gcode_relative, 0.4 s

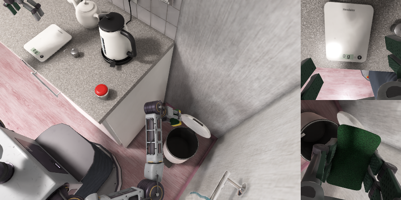R 691 -319 658, 39 -45 -81, 52 -61 59, 53. L 531 454 1122, 0 0 -100, 34 -94 0, 112. Camera 304 -419 1765, 32 24 -92, 61 -79 1

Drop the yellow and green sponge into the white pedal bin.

T1 G91 G1 X-3.6 Y-31.9 Z-84.0 A4.4 B-6.1 C-4.7 S51.2
